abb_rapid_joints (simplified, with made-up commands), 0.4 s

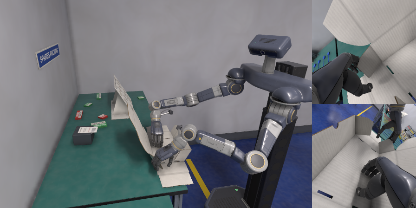R joints 19 68 -60 41 89 -79 -75, 611 -106 838, 0 0 -100, 5 100 0, 45, tips 15 17 125, 21 77 126, 4 77 125, -12 77 122, -27 79 109. L joints 28 58 -59 72 37 -68 26, 646 142 866, 0 -8 -100, -99 11 -1, 44, tips 16 -17 124, 21 -77 126, 4 -76 125, -12 -77 122, -28 -79 110. Torso joints 532. Base. Camera 862 977 1552, -19 -91 -38, -98 20 1
T_ROB_R: MoveAbsJ [19.3,67.7,-60.4,40.8,89.2,-79.3,-74.8], v10, fine, tool0;
T_ROB_R: g_MoveTo 44.6;
T_ROB_R: Set_thumb [14.7,17.3,124.7];
T_ROB_R: Set_index [21.1,77.0,125.7];
T_ROB_R: Set_middle [4.0,76.9,125.4];
T_ROB_R: Set_ring [-12.3,77.0,121.7];
T_ROB_R: Set_little [-27.2,79.2,109.2];
T_ROB_L: MoveAbsJ [27.6,57.8,-59.2,72.1,36.8,-68.3,25.7], v10, fine, tool0;
T_ROB_L: g_MoveTo 44.5;
T_ROB_L: Set_thumb [16.5,-17.2,124.3];
T_ROB_L: Set_index [20.7,-77.0,125.6];
T_ROB_L: Set_middle [4.4,-76.4,124.9];
T_ROB_L: Set_ring [-12.3,-77.2,121.6];
T_ROB_L: Set_little [-27.8,-79.5,109.7];
Set_torso [532.0];
Set_base [0.0,0.0,0.0];

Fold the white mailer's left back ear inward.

T_ROB_R: MoveAbsJ [19.1,67.0,-60.6,39.7,89.0,-78.8,-76.0], v20, fine, tool0;
T_ROB_R: g_MoveTo 52.6;
T_ROB_R: Set_thumb [12.6,11.1,125.1];
T_ROB_R: Set_index [21.3,80.8,126.3];
T_ROB_R: Set_middle [3.9,76.5,125.3];
T_ROB_R: Set_ring [-12.4,76.5,121.7];
T_ROB_R: Set_little [-27.2,79.0,109.2];
T_ROB_L: MoveAbsJ [23.5,57.7,-61.3,80.7,30.8,-77.4,34.8], v200, fine, tool0;
T_ROB_L: g_MoveTo 44.0;
T_ROB_L: Set_thumb [14.9,-17.4,124.3];
T_ROB_L: Set_index [21.0,-76.5,124.9];
T_ROB_L: Set_ring [-12.4,-77.6,121.5];
T_ROB_L: Set_little [-27.7,-79.4,109.7];
Set_base [0.0,0.1,0.0];
